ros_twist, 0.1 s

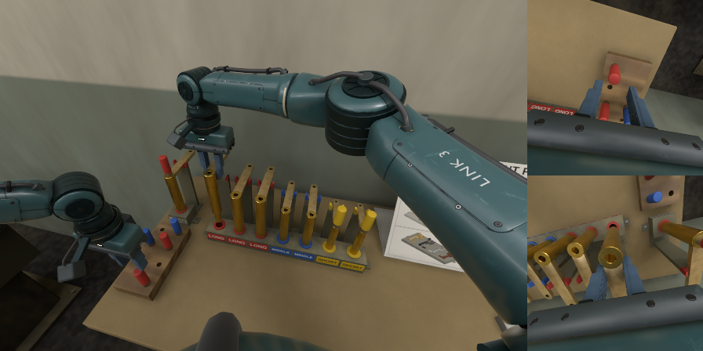R 560 41 233, 0 0 -100, 39 92 0, 24. L 404 231 126, 2 -2 -100, 38 92 -1, 37. Base. Camera 115 -14 576, 76 -12 -64, -16 -99 0

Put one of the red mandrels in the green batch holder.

right_twist: {linear: {x: 0.002, y: -0.003, z: -0.028}, angular: {x: 0.01, y: 0.09, z: 0.01}}
right_gripper: {position: 0.000}
left_twist: {linear: {x: -0.026, y: 0.001, z: -0.057}, angular: {x: 0.00, y: 0.00, z: 0.00}}
left_gripper: {position: 0.037}
cmd_vel: {linear: {x: 0.000, y: 0.000}, angular: {z: 0.00}}
